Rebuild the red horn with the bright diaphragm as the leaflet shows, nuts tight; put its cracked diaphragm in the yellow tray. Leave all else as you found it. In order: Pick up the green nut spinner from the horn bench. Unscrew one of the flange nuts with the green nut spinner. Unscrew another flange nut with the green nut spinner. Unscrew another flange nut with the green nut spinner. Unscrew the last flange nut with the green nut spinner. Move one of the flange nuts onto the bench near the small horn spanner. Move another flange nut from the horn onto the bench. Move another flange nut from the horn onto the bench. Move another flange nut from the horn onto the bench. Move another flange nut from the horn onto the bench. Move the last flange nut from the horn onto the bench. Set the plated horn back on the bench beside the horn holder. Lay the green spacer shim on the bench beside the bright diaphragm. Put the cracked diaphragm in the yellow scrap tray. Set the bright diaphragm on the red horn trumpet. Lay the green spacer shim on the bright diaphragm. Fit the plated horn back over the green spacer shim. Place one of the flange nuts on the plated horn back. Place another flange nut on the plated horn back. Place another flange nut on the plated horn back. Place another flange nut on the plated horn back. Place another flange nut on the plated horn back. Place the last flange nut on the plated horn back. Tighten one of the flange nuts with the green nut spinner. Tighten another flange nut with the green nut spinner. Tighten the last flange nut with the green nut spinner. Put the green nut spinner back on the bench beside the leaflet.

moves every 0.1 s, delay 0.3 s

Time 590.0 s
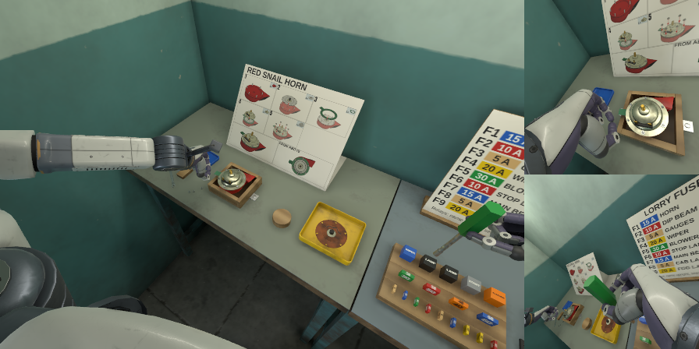C548 R594592306416531545548500588011t515528624i516564625m507545563r490543556l478542551e634553186 L456637377520598503513500401000t518464606i519446609m506456567r490458559l478460554e384557311 E524548

L485536494500497500500
L489532495500497500500
L493524497e506506507
L497516498e506504507
L500509500
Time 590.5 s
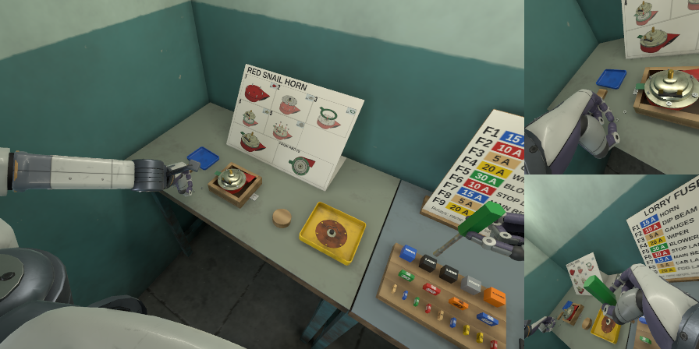C548 R594592306416531545548500588011t515528624i516564625m507545563r490543556l478542551e634553186 L443650372520598504519500402000t518464606i519446609m506456567r490458559l478460554e380557305 E524548

L499506500
L499504500
Lt500497498i501504497
L501500500
hold
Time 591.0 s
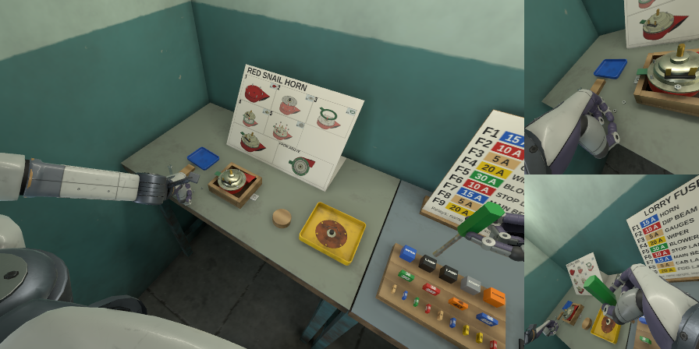C548 R594593306416531545548500588011t515528624i516564625m507545563r490543556l478542551e634553186 L441658371520598504520500402000t518464606i519446609m506456567r490458559l478460554e382560308 E524548

hold
Lt500497499i500502499
Lt500499500i500501500
Lt500501500i500499500
Lt500504500i500497500
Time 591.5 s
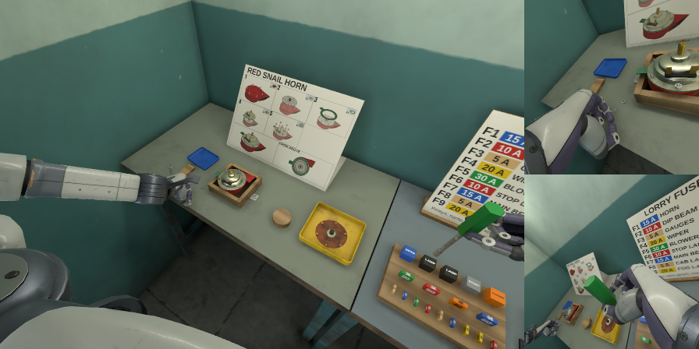C548 R594593306416531545548500588011t515528624i516564625m507545563r490543556l478542551e635553186 L441659371520598504520500402000t517465606i519447608m506456567r490458559l478460554e382560308 E524548

Lt500506501i499494500
Lt500502500i499492500m500500502r500500502l500500502
Lm500501504r500500503
Li500497500m500502504r500500504
Lm500501503l500500502
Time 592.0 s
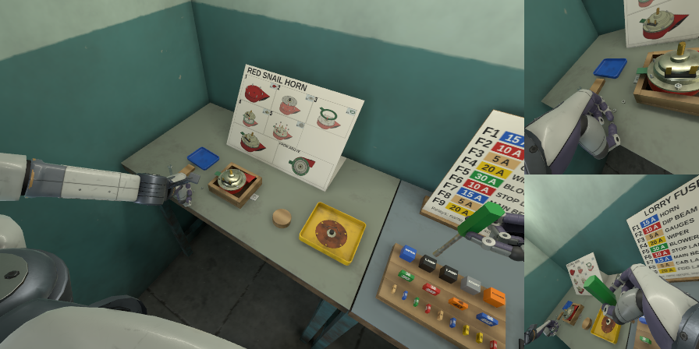C548 R594593306416531545548500588011t515528624i516564625m507545563r490543556l478542551e635553186 L441659371520598504520500402003t517468607i519444608m506456567r490458559l478460554e382560308 E524548

Lm500499504r500500502
Lr500500502l500500502
hold
hold
L500498500r500501501
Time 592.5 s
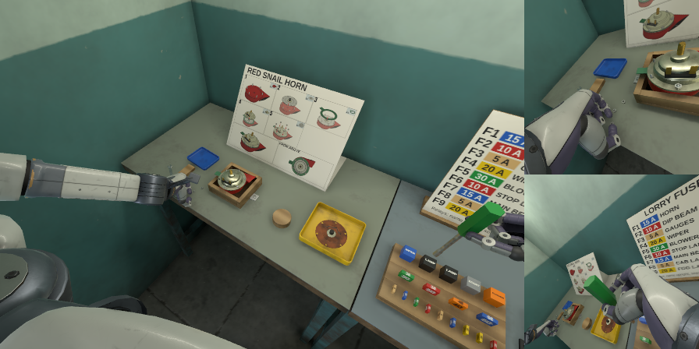C548 R594593306416531545548500588011t515528624i516564625m507545563r490543556l478542551e635553186 L441659371520598504520500402005t517468606i518438608m506458572r490459563l478460557e382560308 E524548

L500496500l501501501
L499492500r500501501
L498489499
L496489498
L496491498
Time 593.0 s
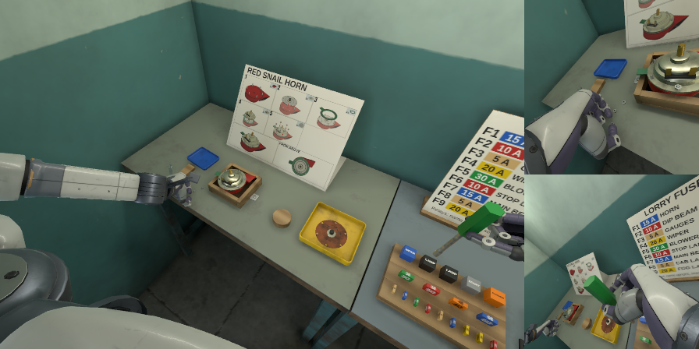C548 R594593306416531545548500588011t515528624i516564625m507545563r490543556l478542551e635553186 L441658371520598504520500402005t517468606i518438608m506457574r490459565l478460558e382559308 E524548

L496495498
hold
hold
L500501500
hold
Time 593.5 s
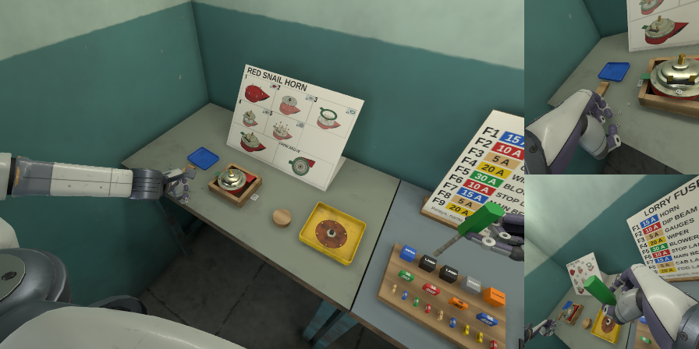C547 R594593306416531545548500588011t515528624i516564625m507545563r490543556l478542551e635553186 L440653370520598504520500402005t517468606i518438608m506457574r490460566l479461559e380557305 E524548

hold
hold
L502502501500499500500
L504505502
L505510502500499500500
L504513501
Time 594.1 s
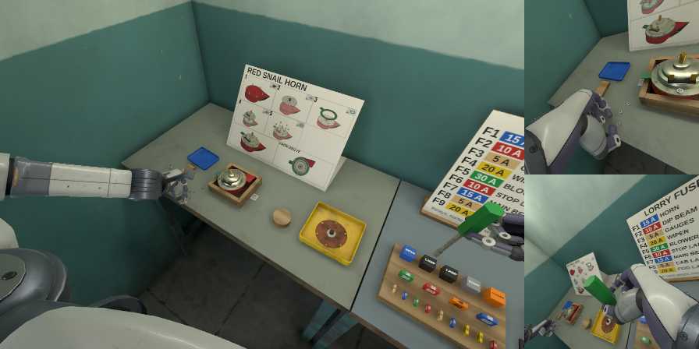C548 R594593306416531545548500588011t515528624i516564625m507545563r490543556l478542551e635553186 L439653370520598504520500402005t517468606i518438608m506457574r490460566l479461559e380557305 E524548

L502511500
L500507500
hold
Rt502513497i501489497 L500501500
hold
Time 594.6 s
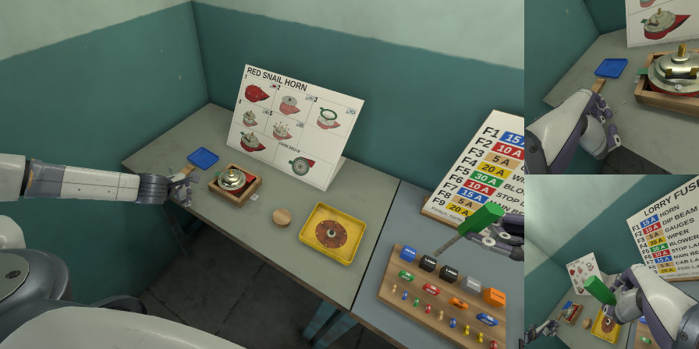C548 R594593306416531545548500588011t515528624i516564625m507545563r490543556l478542551e634553186 L441658371520598504522500402005t517468606i518438608m506457574r490460566l479461559e382560308 E524548

hold
Lt500495500i500505500
hold
Li500505500
Li501505500
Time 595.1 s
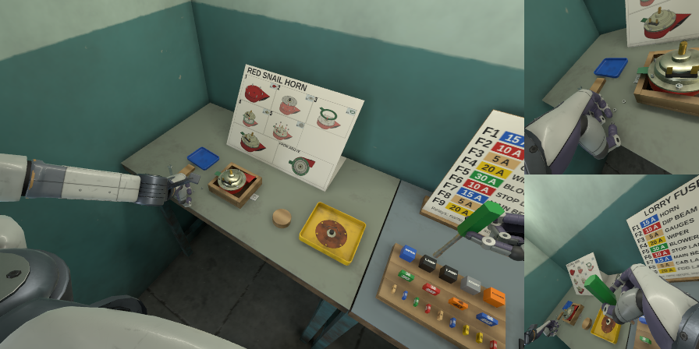C548 R594593306416531545548500588011t516529624i515565625m507545563r490543556l478542551e635553186 L441659371520598505522500402005t517468606i518438608m506457574r490460566l479461559e382560308 E524548

Li501505500
Lt501504500i501505499
Lt501501499i500502498m500500499r500500499
Lt501498498m500500497r500500497l500500498
Li500502499
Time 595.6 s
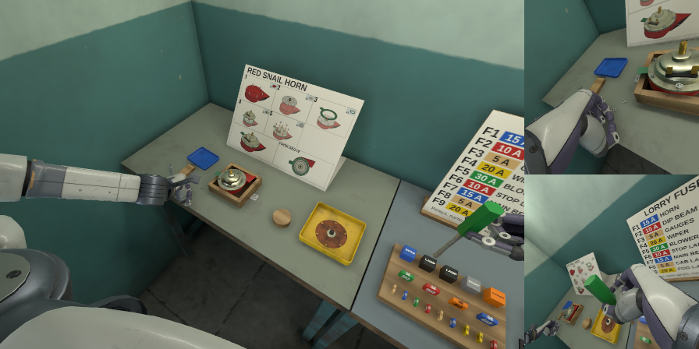C548 R594593306416531545548500588011t516529624i515565625m507545563r490543556l478542551e635553186 L441659371520598504522500402000t517463607i519446609m506457574r490460566l479461559e382560308 E524548

Lt500497499m500500497r500500497l501500497
Lm500500497r500500497
Lt500497499i501503498m500500497l501499498
Lm500500497r500499498l500499498
Lr500499498
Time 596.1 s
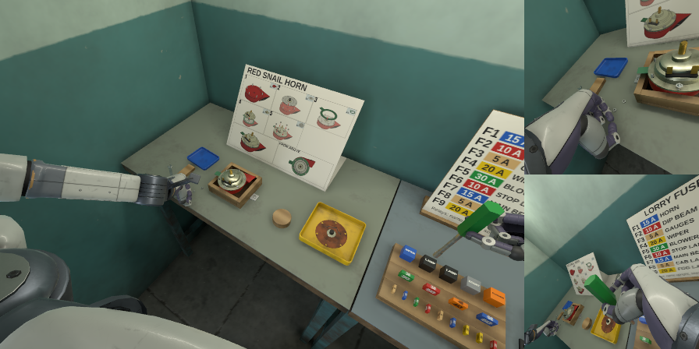C548 R594593306416531545548500588011t516529624i515565625m507545563r490543556l478542551e635553186 L441659371520598504522500402000t518465606i519447608m506457571r490460563l479461556e382560308 E524548

L500499500
L500498500
L500495500
L500492500
L496488498
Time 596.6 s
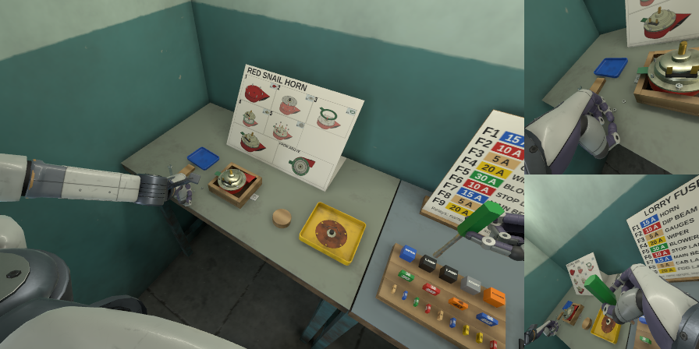C548 R594593306416531545548500588011t516529624i515565625m507545563r490543556l478542551e635553186 L441659371520598504522500402000t518465606i520447607m506457567r490459560l479460554e382560308 E524548

Rt500512497i502488497 L493487497
L494491497
L498497499
hold
hold
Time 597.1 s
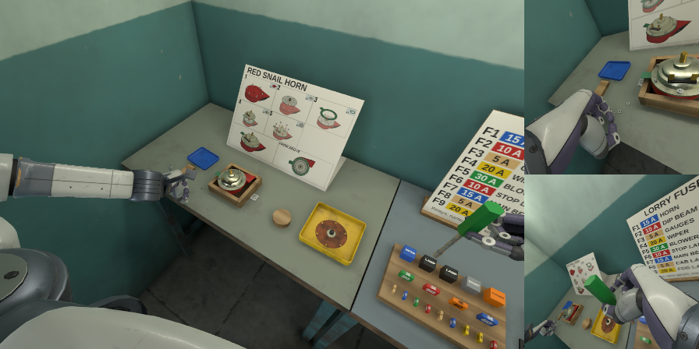C548 R594593306416531545548500588011t515529624i515565625m507545563r490543556l478542551e635553186 L439654370520598505522500402000t518465606i520447607m506457567r490459560l479460554e380558305 E524548

hold
L500497500
L501494500
L504486501499501500500
L507478503498502500500
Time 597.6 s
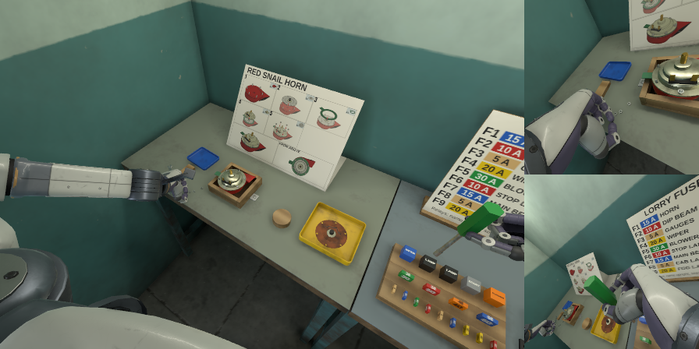C548 R594593306416531545548500588011t514529624i515565625m507545563r490543556l478542551e635553186 L439653370520598504522500402000t518465606i520447607m506457567r490459560l479460554e380557304 E524548

L510468505498503499500
L514465506497504499500
L520467509497504500500
L527475512497505500500
L535487516497505499500
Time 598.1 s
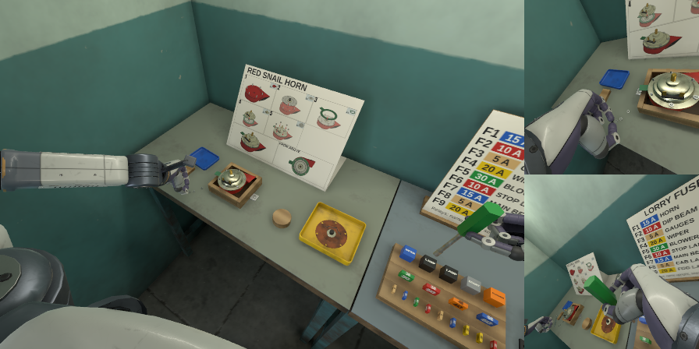C548 R594593306416531545548500588011t514529624i515565625m507545563r490543556l478542551e635553186 L442643371521598501519497402000t518465606i520447607m506457567r490459560l479460554e378555303 E524548

L538499517497505499500e523504531
L533509514497504500500e524506529
L525514511498503500500e520508522
L513515505e513507513
L505511502499501500500
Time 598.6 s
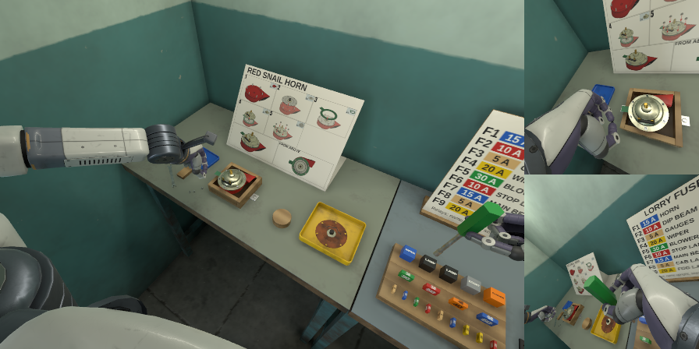C548 R594593306416531545548500588011t514529624i515565625m507545563r490543556l478542551e635553186 L458635378522597494510492401000t518465606i520447607m506457567r490459560l479460554e384555311 E524548

Rt503512497 L501505501
hold
hold
hold
L503505501
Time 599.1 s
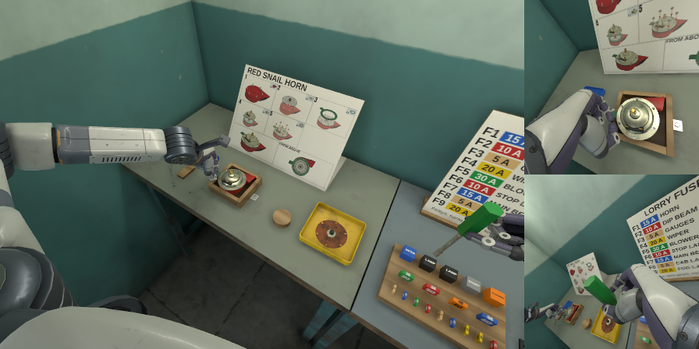C548 R594593306416531545548500588011t515529624i515565625m507545563r490543556l478542551e635553186 L464640380521597491508489401000t518465606i520447607m506457567r490459560l479460554e390558318 E524548

L505509503
L505510503
L502508502
L500506500
L499504499
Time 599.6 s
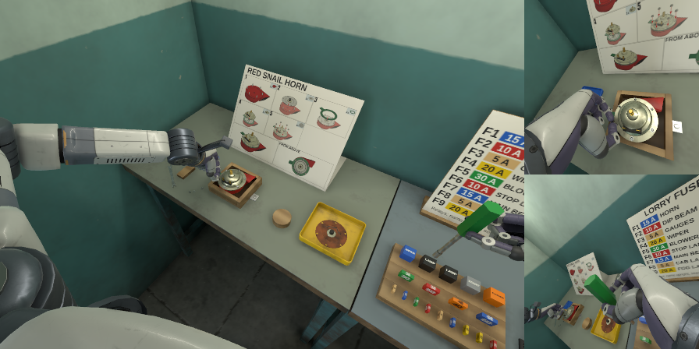C547 R594593306416531545548500588011t516529624i515565625m507545563r490543556l478542551e635553186 L465643381521597491508490401000t518465606i520447607m506457567r490459560l479460554e392559319 E524548

Rt501512497 L500503499
L500502500
L500502501
L500502500
hold
